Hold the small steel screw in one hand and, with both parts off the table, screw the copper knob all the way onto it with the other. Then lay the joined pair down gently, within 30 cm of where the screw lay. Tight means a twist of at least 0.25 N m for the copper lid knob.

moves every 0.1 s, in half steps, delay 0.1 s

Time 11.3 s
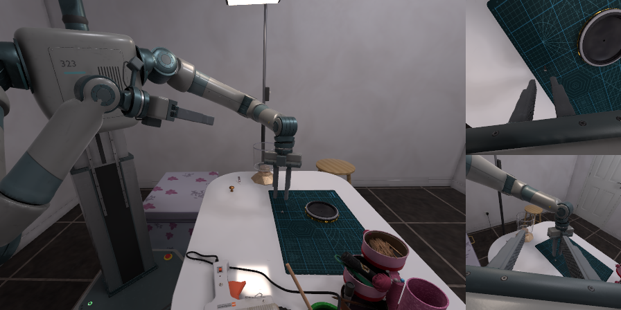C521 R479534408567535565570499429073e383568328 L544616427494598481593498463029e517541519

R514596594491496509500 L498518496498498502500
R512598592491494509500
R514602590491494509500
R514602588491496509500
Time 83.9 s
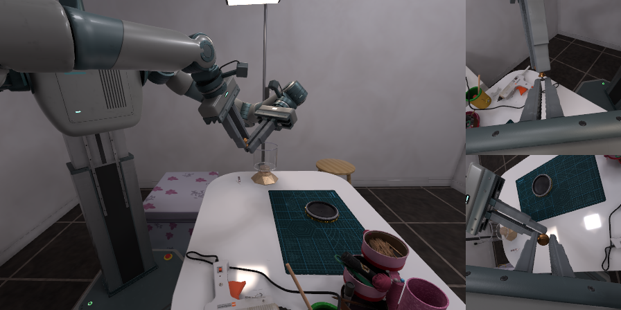C521 R508549400539585535456551427023e419487318 L510556402438553443432500574008e515549512

R496498502557622550500
R496498502559622551500
R496498502555616548500e500502500
R496498502540584535500
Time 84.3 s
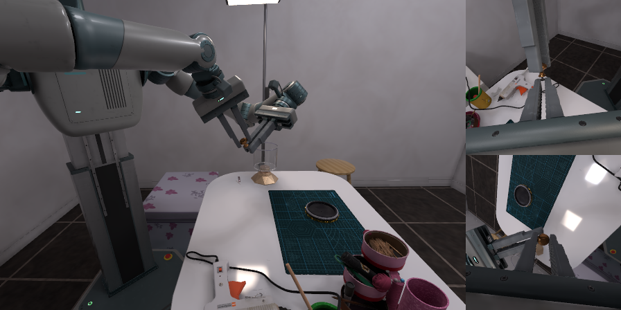C521 R508549400539585535410544493023e419487318 L510556402438553443432500574008e515549512

hold
hold
hold
R496498502500500500500
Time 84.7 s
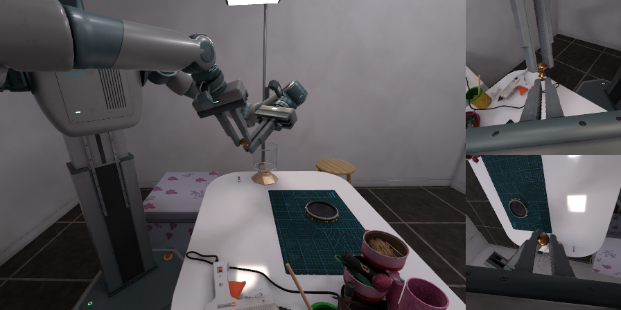C521 R508549400539585536410528533023e419486318 L510556402438553443432500574008e515549512

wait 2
R496498502482460484512
R496498502463422468500
R496498500449390454500
R498498500445380450500
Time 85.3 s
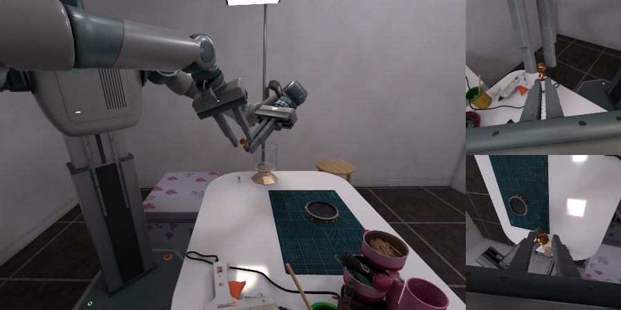C521 R508549400539585535408536515035e419486319 L511556402438553442432500574008e515549512

R498498500445378450500
R498498500443378450500
R496498500443378450500
R496498500443378450500e502494502
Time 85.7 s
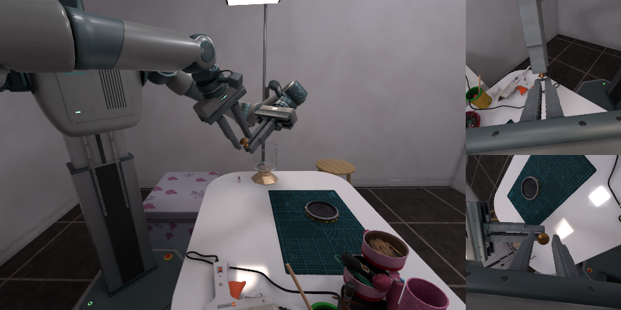C521 R508549400539585536437553443035e419487319 L511556402438553442432500573008e515549512

R496496500443376450500
R496496500443376450500
R496498500443376448500
R498498500445378448500
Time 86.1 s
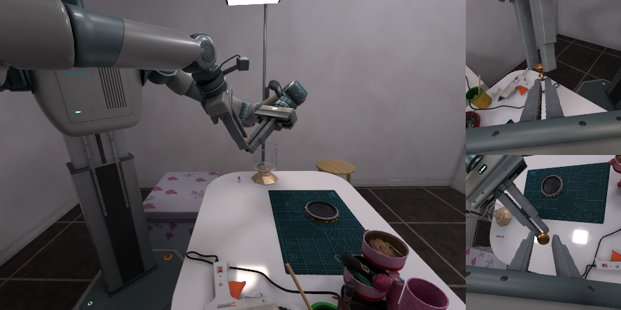C521 R508549400539585535508535407035e419486319 L510556402438553442432500574008e515549512

R498498500445378450500
R498498502443378450500
R496498502443378450500
R496498502443378450500e502496502
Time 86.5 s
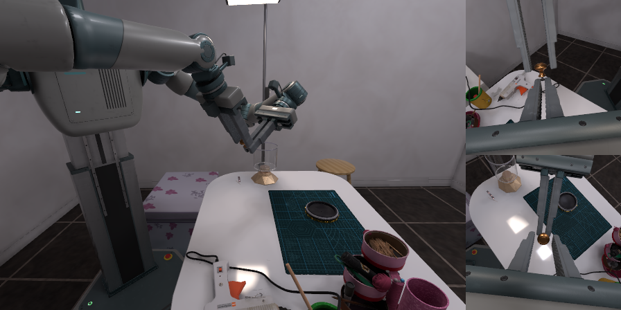C521 R508549400539585536573495432035e419486319 L510556402438553442432500574008e515549512

R496498500443378450500
R496498500443378450500
R496498500443376450500
R498498500443376450500
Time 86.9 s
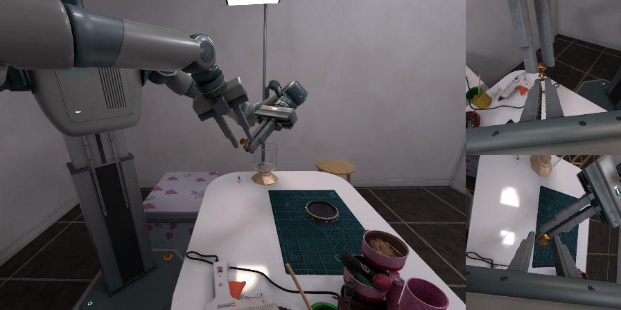C521 R508549400539585535591458502035e419486319 L510556402438553442432500574008e515549512

R498496500443376450500
R498498502443378450500
R496498502443378450500e502496502
R496498502443378450500
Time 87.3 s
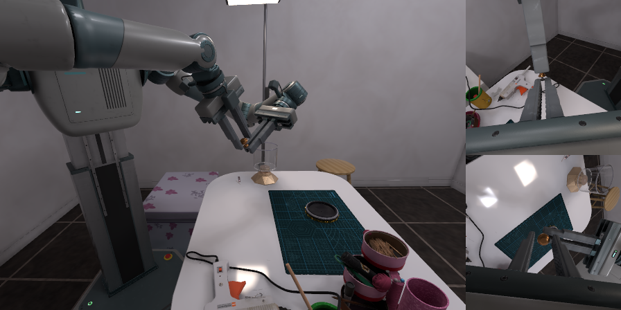C521 R508549400539585535548448571035e419486319 L511556402438553442432500574008e515549512

R496498500443378450500
R496498500447384452500
R496498500462416466500
hold
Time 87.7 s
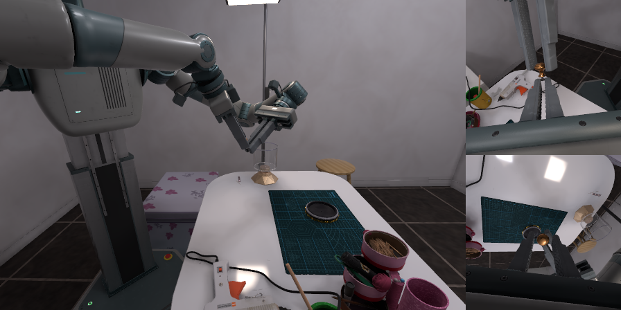C521 R508549400539585535475473593035e419486319 L510556402438553442432500574008e515549512

hold
hold
hold
R498498500518540516465
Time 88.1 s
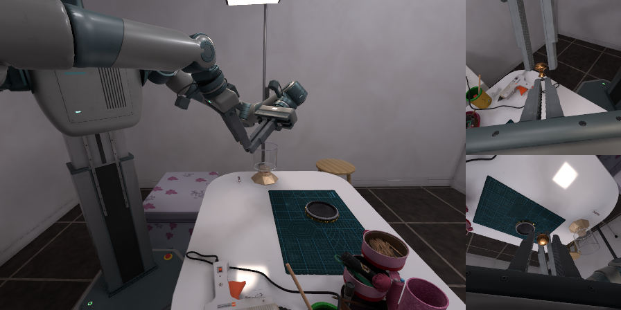C521 R508549400539585535455484588035e419486319 L510556402438553442432500574008e515549512

R498498500537578532500
R498498500552610544500
R496498502555620548500e500500500
R496498502557622550500
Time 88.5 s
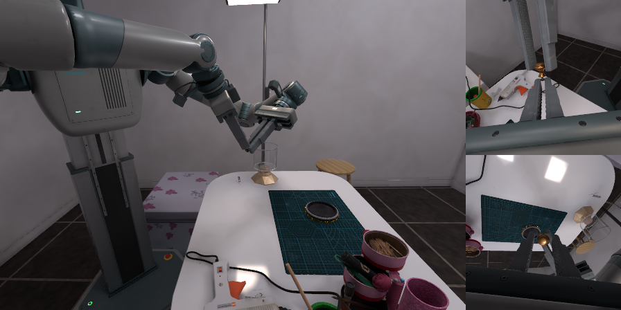C521 R508549400539585536490465593035e419486319 L510556402438553442432500574008e515549512

R496498502557622550500
R496498500557622550500
R496498500557622550500
R496498500557622550500e500500500
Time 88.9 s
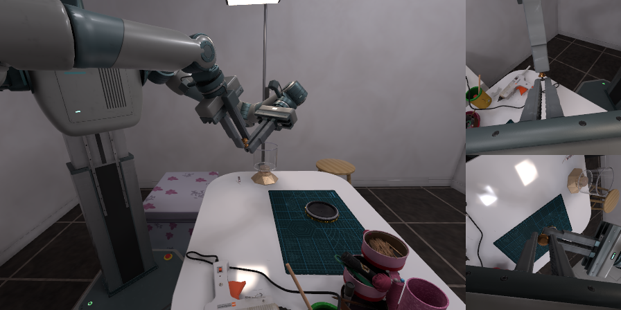C521 R508549400539585536561447559023e419486319 L510556402438553442432500574008e515549512

R496498500557622550500
R496498500557622550500
R496498500557624550500
R496498500557624552500
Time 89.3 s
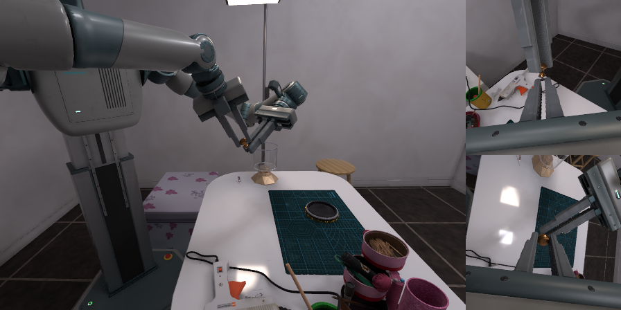C521 R508549400539585536592464486023e419486318 L510556402438553442432500574008e515549512

R496498500555622552500
R496498500555622552500e502500502
R496498500555622550500
R496498500557624550500
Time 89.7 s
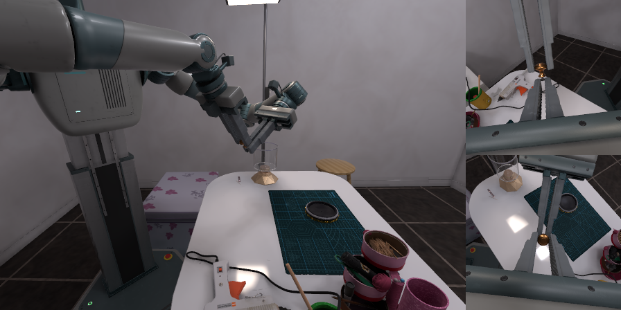C521 R508549400539585536563504422023e419487319 L510556402438553442432500574008e515549512

R494498499557622550500
R494498499557622550500e500500500
R494498501557622552500
R496498502557622552500
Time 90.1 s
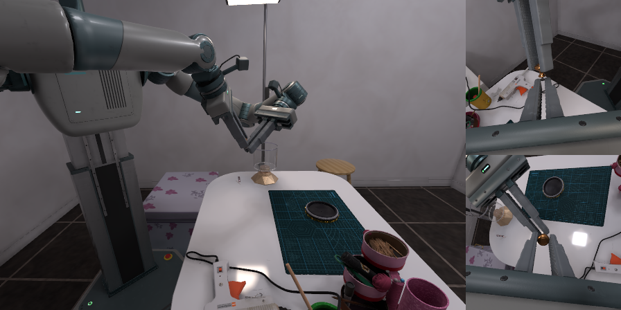C521 R508549400539585536492542410023e419487318 L510556402437553442432500574008e515549512

R496498502557622552500
R496498502557622552500
R494498501557622552500
R494498501557622552500
